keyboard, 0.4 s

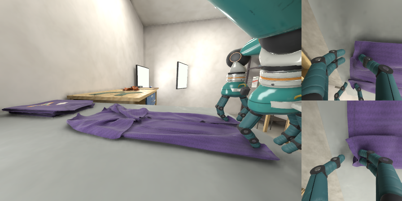R 341 143 404, 4 100 -1, -97 4 25, 34, tips 0 -26 146, 12 24 147, -12 26 146. L 281 139 217, 25 95 19, -93 19 32, 32, tips 0 25 146, 12 -24 147, -12 -24 147. Base. Head -28 10. Camera 168, 0 17 98, 100 0 0

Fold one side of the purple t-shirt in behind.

R> d5 r1 s1 z13 thumb 0 -5 0 index 0 5 0 middle 0 4 0 L> d4 r1 s1 z14 thumb 0 5 0 index 0 -6 0 middle 0 -6 0
